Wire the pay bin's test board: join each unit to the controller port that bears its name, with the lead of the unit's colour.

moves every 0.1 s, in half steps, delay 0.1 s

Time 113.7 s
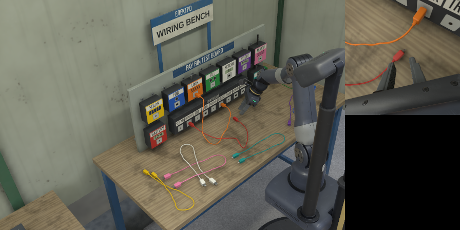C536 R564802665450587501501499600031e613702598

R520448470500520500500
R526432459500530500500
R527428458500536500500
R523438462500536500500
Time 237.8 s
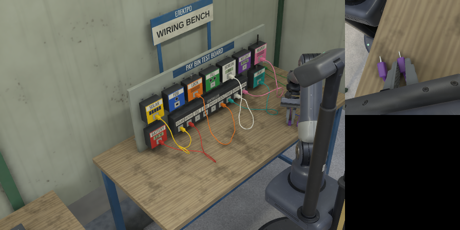C536 R624812647485587452405500530014e628707609

R493452496500506500500
R482430493500518500500
R472428490500528500500
R467442486500534500500
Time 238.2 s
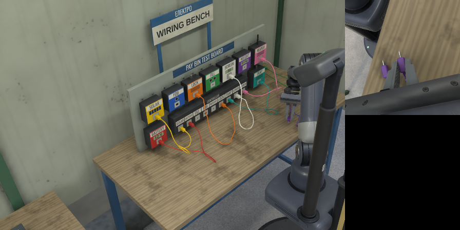C536 R621801646481587455408499538014e627702601

R463456485499538502500
R462462487499538502500
R461462488500538500500
R460462488500538500500
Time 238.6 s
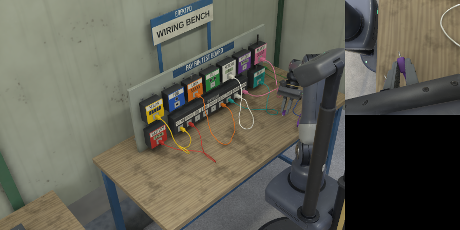C536 R613792643470587460420499560014e626699593

R462464489499538502500
R462466489499538502500
R461466488500538500500
R461466491502538501500
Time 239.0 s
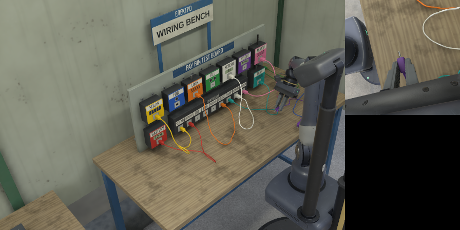C536 R605784641459587471441500581014e625696582

R461468494502538501500
R461470494500538500500
R459470493499538502500
R460472495499538502500
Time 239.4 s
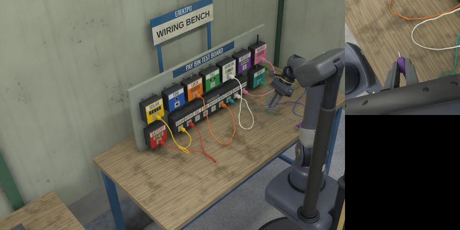C536 R596777640453587484467499594014e624694571

R458476497500538500500
R459476500500538500500
R459478500499538502500
R459482500500538503500
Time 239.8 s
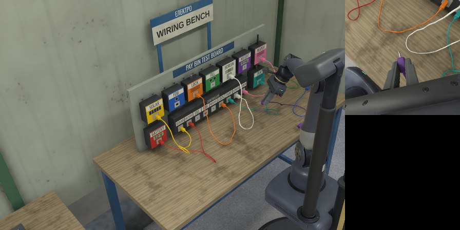C536 R585771640450587500499500600014e624694559

R455486502502538501500
R453488503500538500500
R454492506500538500500
R451496509499538502500
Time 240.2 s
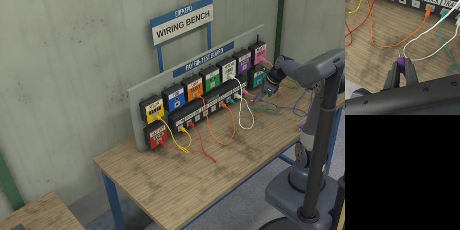C536 R577768640452587513524499597014e626695554

R449504512499538502500
R446512515500538500500
R443524523500538500500
R435540532499538502500
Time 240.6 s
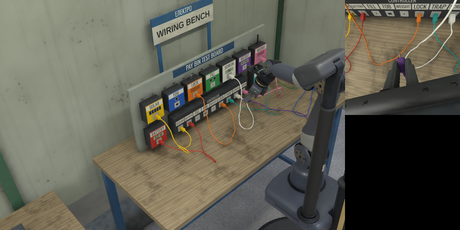C536 R564770643459587528554499584014e627694558

R433556538499534502500
R434568542502528501500
R442572545502522501500
R447572545499516502500
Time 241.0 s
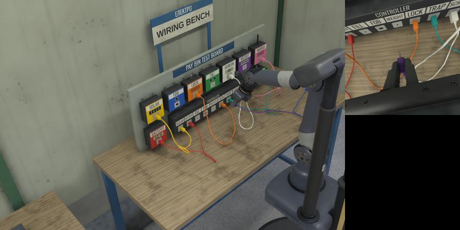C536 R551781651466587536571499571014e619695570

R453564544499512502500
R459554544
R468542539502504501500
R476530532
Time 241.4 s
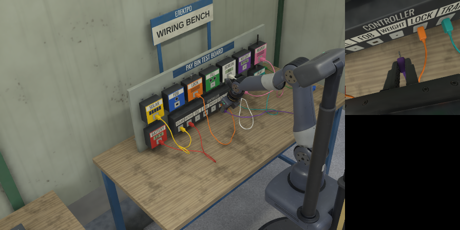C536 R539797662468587538577500564014e603700587

R483518520500500500500
hold
R502500501
hold
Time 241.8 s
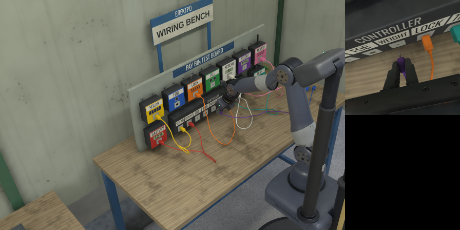C536 R536800666469587539577500563014e601701590

hold
R496500507
R491502514500498500500
R490502515
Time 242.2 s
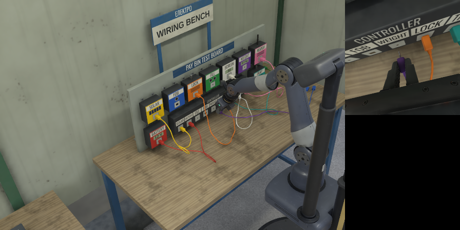C536 R536800666469587539577500563014e600702591

R490498512
R490498512
R489500514
R489498514502500501500
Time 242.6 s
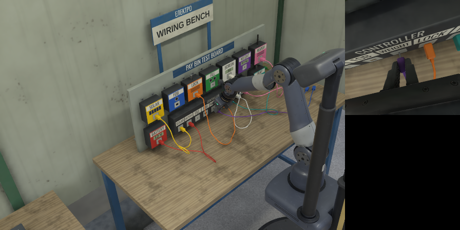C536 R533801670469587538577500564014e598704594

R486498517503500503500
R483498520505500504500
R481498523506500505500
R485498519
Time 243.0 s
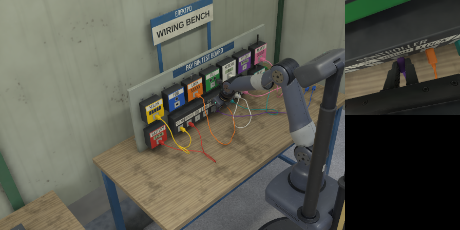C536 R532801672469587538577499564014e597704595

R486498517
R492498509503500503500
R502498501502500501500
R503498500
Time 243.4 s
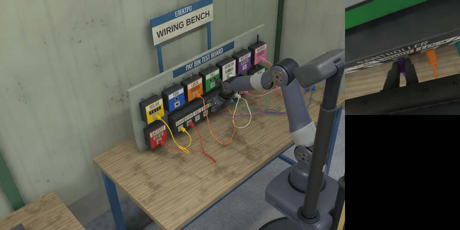C536 R532801672469587538577499564014e596705595

hold
hold
R502498501502500501517
hold
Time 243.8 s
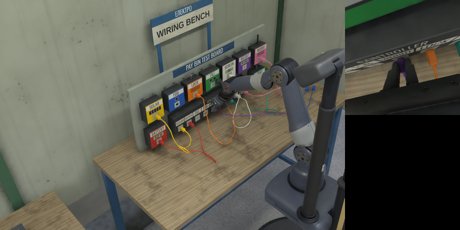C536 R532801672469587539577499564014e597704595

hold
hold
R503496497
R508484491
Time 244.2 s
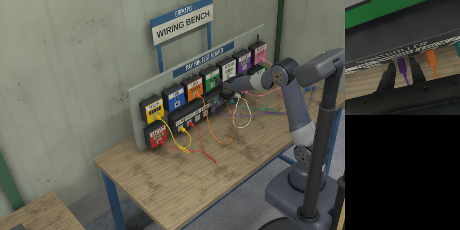C536 R532800672468586539577499564031e597704594

R516468484
R527440480
R535416480498502499500
R545404483498504499500
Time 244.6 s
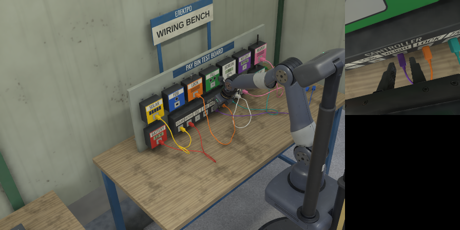C536 R535793669468586539577499564031e601701589

R555404486500506500500
R572420484500508500500
R589442483500512500500
R601468482500514500500
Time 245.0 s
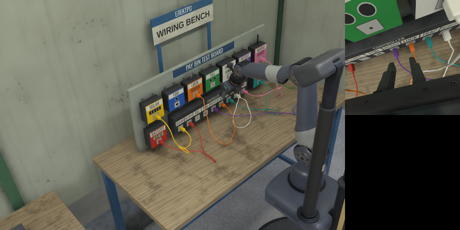C536 R547773665470587540580499560031e613696577

R607486480500514500500
R610502479500514500500
R612514481498514499500
R609524481498512499500
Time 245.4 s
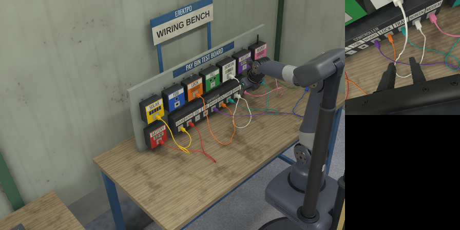C536 R569769660474586543586500552031e624694563

R606528481501512498500
R606534481501514498500
R605538480498514499500
R603542482498514499500
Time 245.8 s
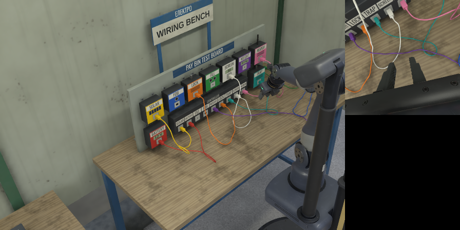C536 R593775655478586546590500544031e627695552

R603544482501514498500
R603546482501512498500
R602548483498512499500
R599550483498514499500
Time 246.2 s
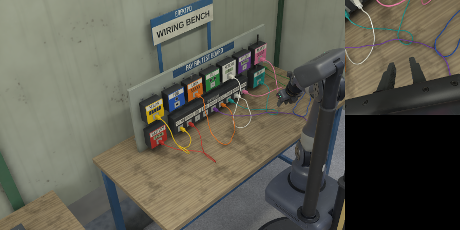C536 R618786649483586548594500534031e622695548

R599552483500514497500
R598552482500512497500
R591550484498510499500
R571540489498508499500
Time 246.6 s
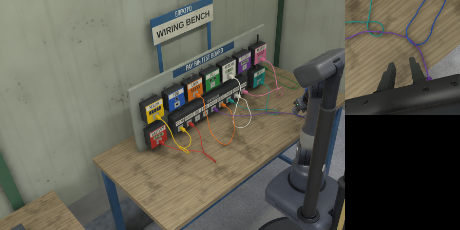C536 R639797645488587549597500525031e621694556

R546526494501506498500
R521514497501504498500
hold
R502500501
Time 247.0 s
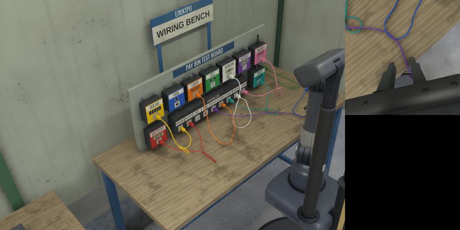C536 R647802643490586549598499521031e622694560

R502500501
R502502501500500500491
R502510504500498500500
R504522508498494499500
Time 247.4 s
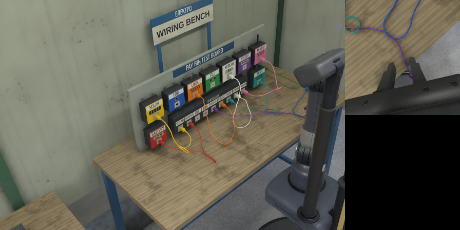C536 R647802643490586550598499521026e623694561

R505536509498492499500
R507544511500494500500
R504538508
R500526503
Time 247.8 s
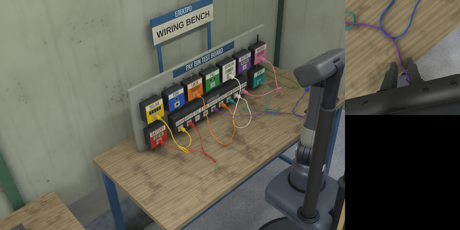C536 R648809645488587548597499526022e627694569

R498514499
hold
hold
R500502500500500500478
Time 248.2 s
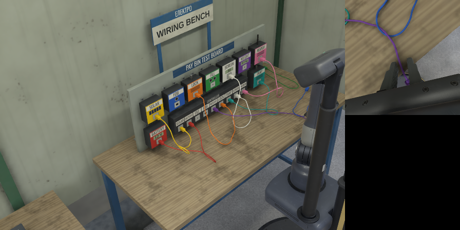C536 R648812645488586549597499526022e629695572

hold
hold
hold
hold
